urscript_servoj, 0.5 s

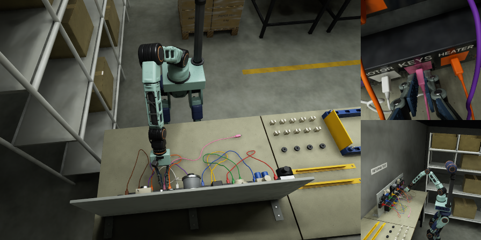R joints 29 43 18 101 1 1 -21, 689 -132 73, 62 0 -78, 0 -100 0, 13. Torso joints 377. Base. Camera 994 -42 1164, -53 2 -85, 9 100 -3
servoj([0.5069, 0.7539, 0.3160, 1.7596, 0.0186, 0.0165, -0.3631])
rq_move(231)
set_torso([0.377])
set_base([0.000, 0.000, 0.0000])

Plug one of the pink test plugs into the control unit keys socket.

servoj([0.4771, 0.7933, 0.3005, 1.6869, 0.0214, 0.0281, -0.3588])
rq_move(255)
set_base([0.000, 0.000, 0.0001])
